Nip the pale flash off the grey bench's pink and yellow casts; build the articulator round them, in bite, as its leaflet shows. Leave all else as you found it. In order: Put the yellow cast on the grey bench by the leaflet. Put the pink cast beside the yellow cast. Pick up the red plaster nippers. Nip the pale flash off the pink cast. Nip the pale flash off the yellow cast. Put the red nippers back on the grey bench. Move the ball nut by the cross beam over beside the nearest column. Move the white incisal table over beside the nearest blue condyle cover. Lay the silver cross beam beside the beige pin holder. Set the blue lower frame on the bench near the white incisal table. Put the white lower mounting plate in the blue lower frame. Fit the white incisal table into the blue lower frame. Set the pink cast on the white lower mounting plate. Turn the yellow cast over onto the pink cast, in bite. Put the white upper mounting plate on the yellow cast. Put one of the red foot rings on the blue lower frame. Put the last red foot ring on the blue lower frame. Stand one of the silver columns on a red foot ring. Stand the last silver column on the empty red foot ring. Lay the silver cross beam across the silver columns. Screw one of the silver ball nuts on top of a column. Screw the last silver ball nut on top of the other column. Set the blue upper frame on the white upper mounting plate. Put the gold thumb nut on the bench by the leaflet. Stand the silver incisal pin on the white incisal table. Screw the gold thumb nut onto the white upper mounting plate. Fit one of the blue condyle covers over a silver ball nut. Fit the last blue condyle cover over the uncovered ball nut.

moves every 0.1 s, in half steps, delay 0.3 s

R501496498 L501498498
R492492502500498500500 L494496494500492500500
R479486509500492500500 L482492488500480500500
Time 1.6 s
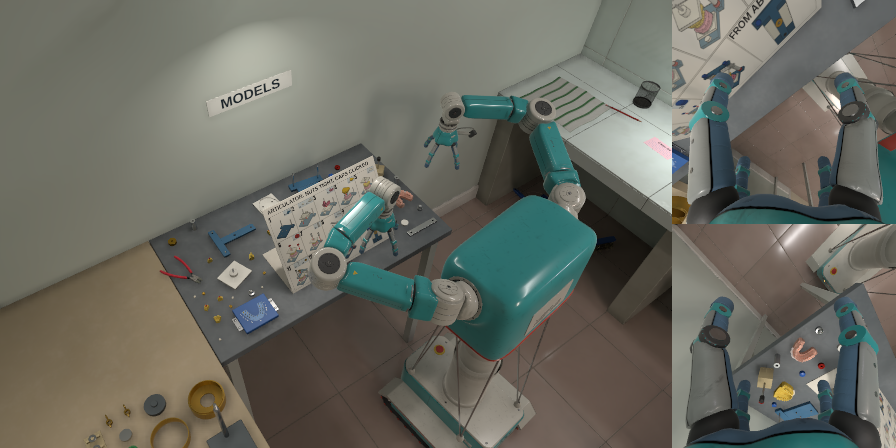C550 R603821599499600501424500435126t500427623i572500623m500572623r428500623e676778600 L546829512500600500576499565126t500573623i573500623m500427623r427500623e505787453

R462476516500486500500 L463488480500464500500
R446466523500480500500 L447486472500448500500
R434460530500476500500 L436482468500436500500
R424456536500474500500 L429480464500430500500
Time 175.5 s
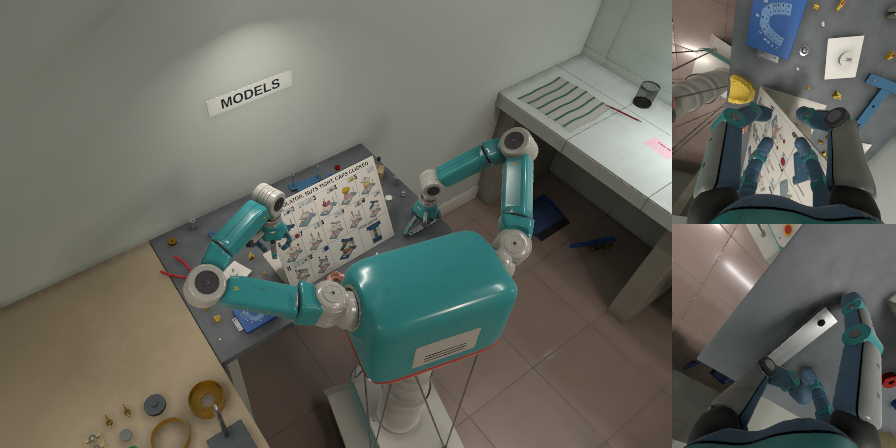C550 R588864555500600501444499583003t500524585i577500621m500540623r424500621e647767551 L466817494500600500401500487040t500527623i527500623m500473623r473500623e431773430

Ri494500501m500504501r507500501
Ri494500501m500501501r508500501
Ri493500501m500500502r510500501
Ri492500501m500498502r510500501
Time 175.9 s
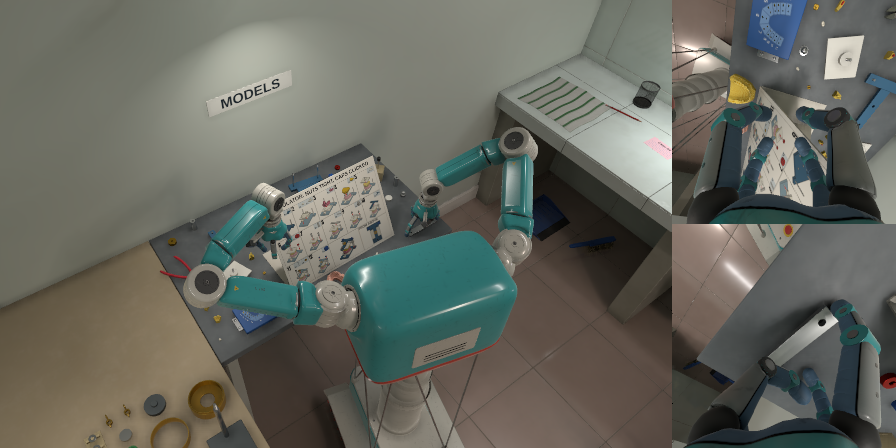C550 R588864555500600500444500583005t500524585i569500624m500542623r434500623e647768551 L466817494500600500401500487040t500527623i527500623m500473623r473500623e431773430

Rm500497501
Ri491500502m500496501r508500501
Rm500496500
R502498496
R502484496
R499468502m500500499
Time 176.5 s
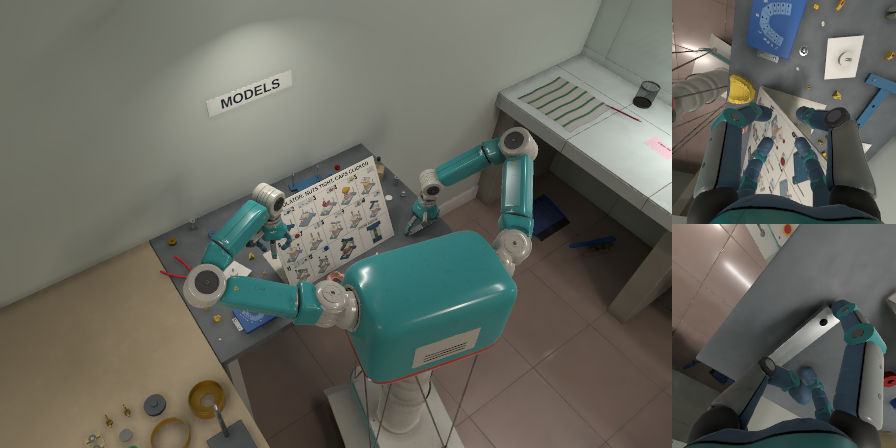C550 R588864555499600501444499583003t500524585i569500622m500540624r436500623e647767551 L466817494500600500401500487040t500527623i527500623m500473623r473500623e431773430

R489452521500502500500e500480491
R478446540500508500500e492482493
R469444558500518500500e483488498
R466446568500528500500e472494501
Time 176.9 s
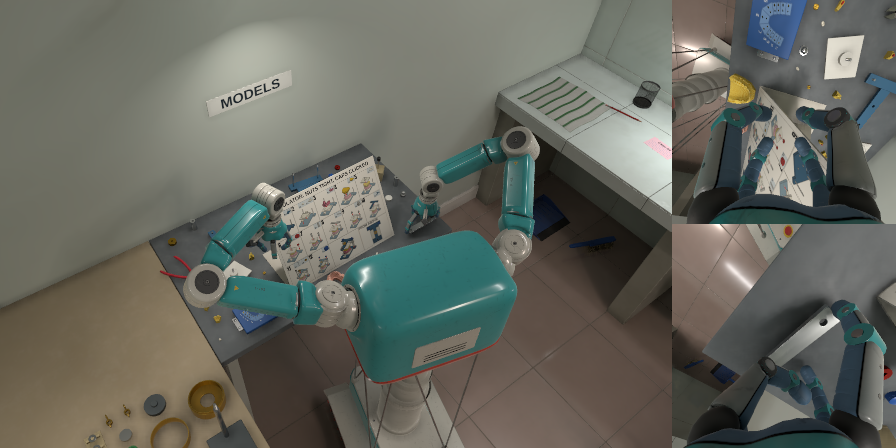C550 R587859556500600500444500583001t500524585i569500622m500538623r436500623e648766551 L466817494500600500401500487040t500527623i527500623m500473623r473500623e431773430

R463448573500534500500e467496503
R463452573500534500500e459500505
R463454573500534500500
R462456575502534501500
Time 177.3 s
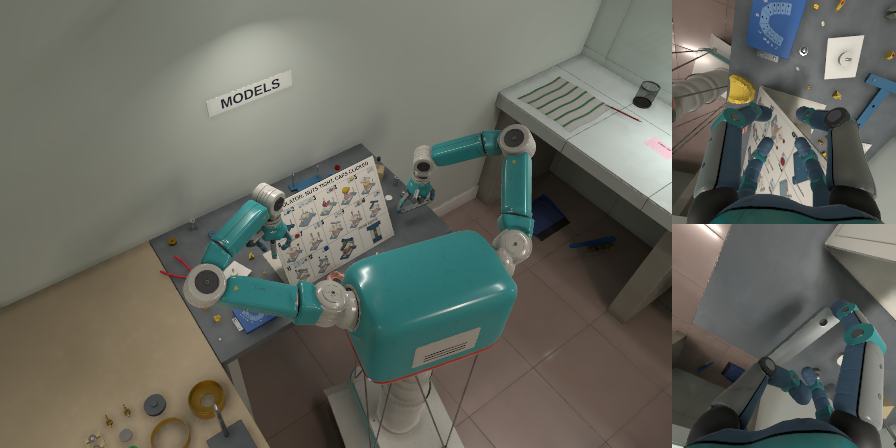C550 R581848569500600500458500591002t500524585i569500622m500539623r436500623e645763550 L466817494500600500401500487040t500527623i527500623m500473623r473500623e431773430

R462456575502534501500
R463458573500534500500
R467462566500532500500
R472468556502526501500
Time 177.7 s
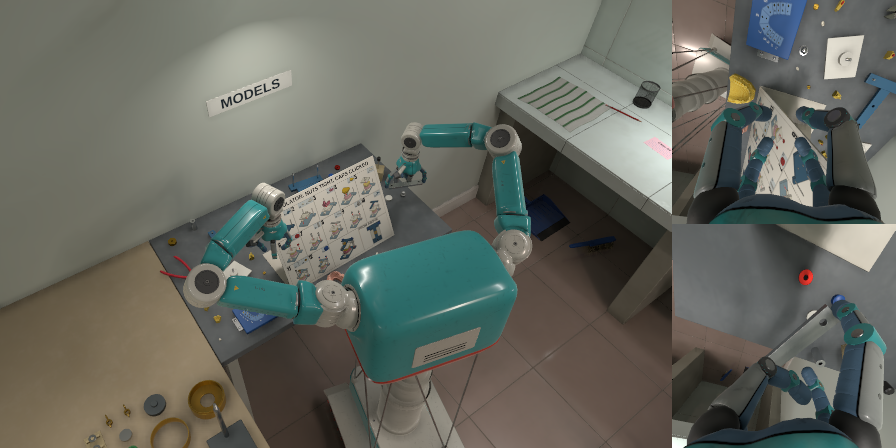C550 R571837588500600500486500599002t500524585i569500622m500539623r436500623e632765552 L466817494500600500401500487040t500527623i527500623m500473623r473500623e431773430

R479474543502520501500
R486480531503514499500
R491488518503508499500
R494492511502504501500
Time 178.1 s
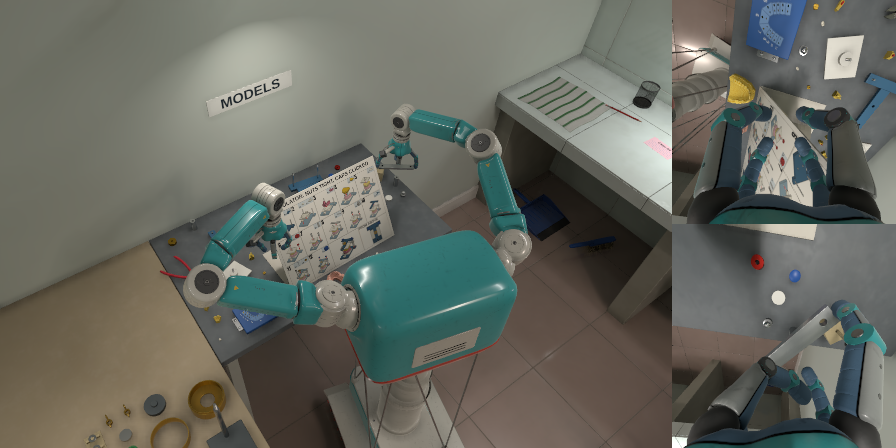C550 R565832599500600500505500600002t500524585i569500622m500539623r436500623e622769552 L466817494500600500401500487040t500527623i527500623m500473623r473500623e431773430

hold
hold
hold
R503496499
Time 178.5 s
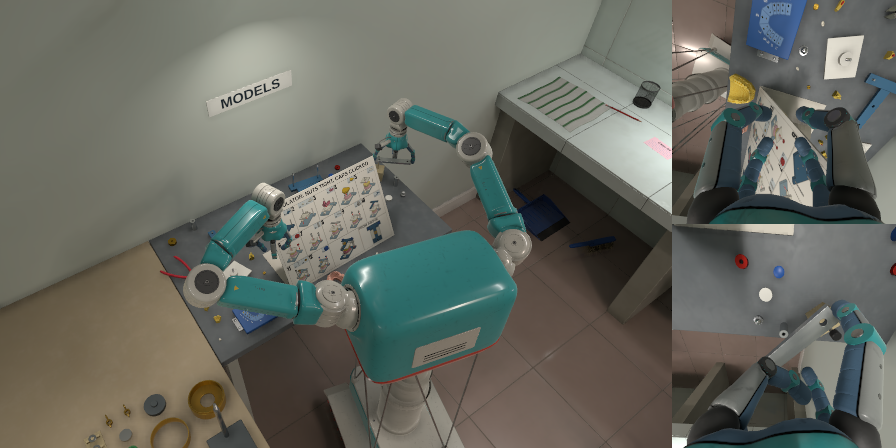C550 R563830603500600501510499599002t500524585i569500622m500539623r436500623e615773552 L466817494500600500401500487040t500527623i527500623m500473623r473500623e431773430

B500500501
R503496499 L499498497 B500500502
R504496497500502500500 L498498495 B500500503
L499498493 B500500505
R504496497 L499496493 B500500507
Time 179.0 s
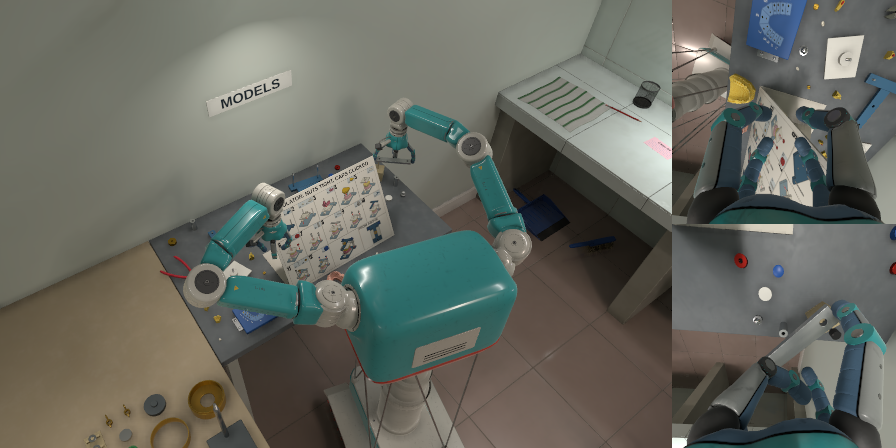C550 R563830603500600501510499599002t500524585i569500622m500539623r436500623e615773552 L466817494500600500401500487040t500527623i527500623m500473623r473500623e431773430

R505496498e499494497 L499496490500498500500 B500500508
R510496499 B500501509
R513496498500502500500 L498498495 B500501509
R514496499500504500500 L498498495 B500501510
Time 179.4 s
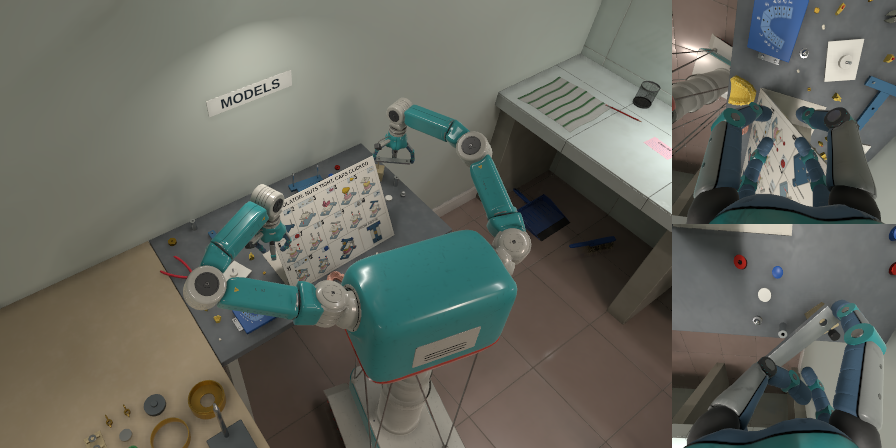C550 R562830603500600501510499599002t500524585i569500622m500539623r436500623e615772552 L465817492500600500401500486040t500527623i527500623m500473623r473500623e431773428

R517496498500504500500 L498498495 B500502510
R519496499500504500500 L498496495 B500502511
R521496500500504500500 L497496496500498500500 B500503512
R522498498500504500500 L498498495 B500503513
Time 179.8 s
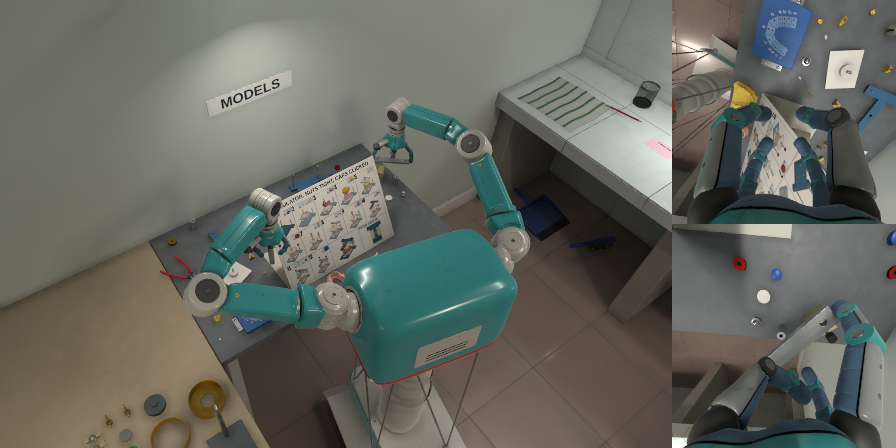C550 R561830603500600501509499600002t500524585i569500622m500539623r436500623e615771554 L464817488500600500402500482040t500527623i527500623m500473623r473500623e432773423

R523496499500504500500 L497498494 B500504513
R526496498500504500500 L498498495 B500504514
R528496499500506500500 L498496495 B500505515
R528498499500506500500 L497498494 B500505516
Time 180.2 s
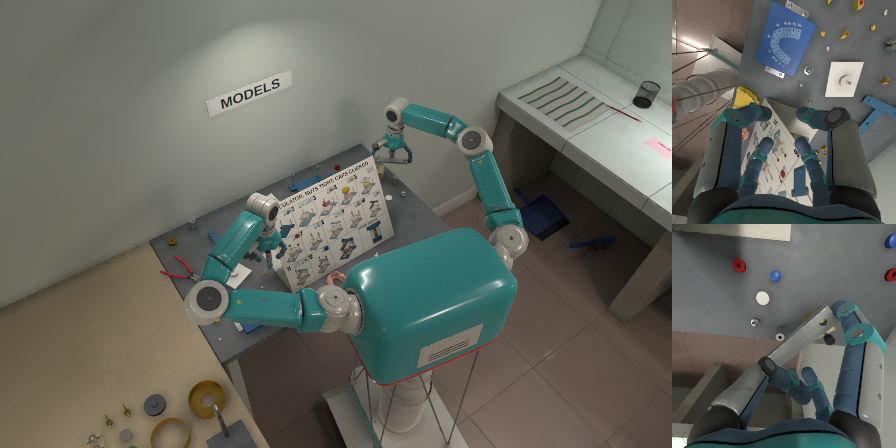C550 R560830603500600501509499600002t500524585i569500622m500539623r436500623e616769556 L462817484500600500402500478040t500527623i527500623m500473623r473500623e434773418

R530498500500506500500 L497498494500498500500 B500506516
R532496499500506500500 L498498495 B499507517
R534496500500506500500 L498496495 B499508518
R535496498503506499500e528486499 L498496492 B499508520
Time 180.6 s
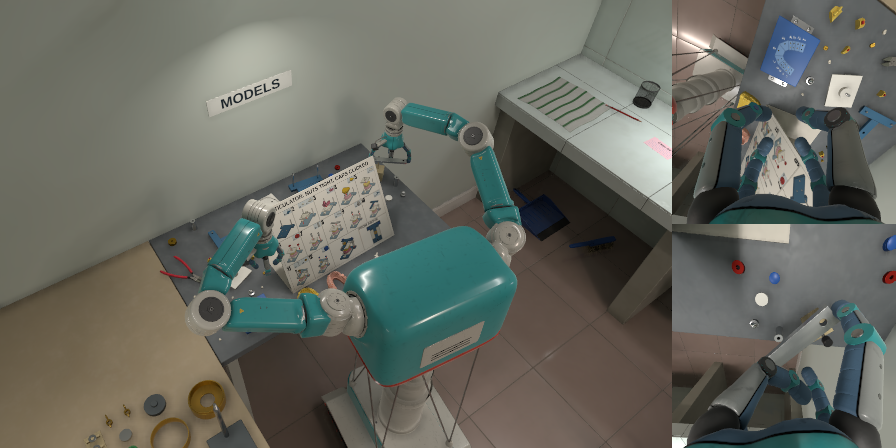C550 R559830603500600500508500600002t500524585i569500622m500539623r436500623e617768559 L460817479500600500404500474040t500527623i527500623m500473623r473500623e436773410

R534496500501506498500e527486496 L497498494 B499509519
R537496499500508500500e533488497 L497498496 B499510520
R539498499500508500500 L498496495 B499511520
R541496499500508500500 L497496494 B499512521
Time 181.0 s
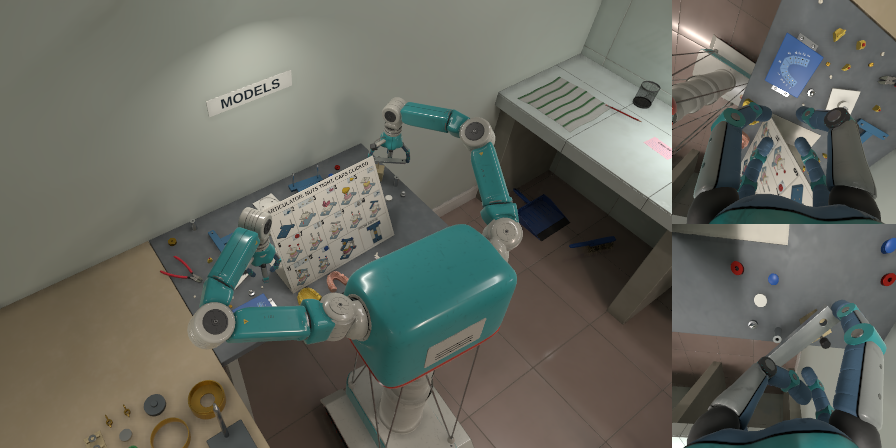C550 R559830603500600501507499600002t500524585i569500622m500539623r436500623e618766562 L459817472500600500405500468040t500527623i527500623m500473623r473500623e439773402

R543496500500508500500 L497498494 B499513522
R543496500500508500500 L497498494500498500500 B499514522
R543496500500508500500 L498498495 B499515522
R544496499500508500500 L498498495 B499515523
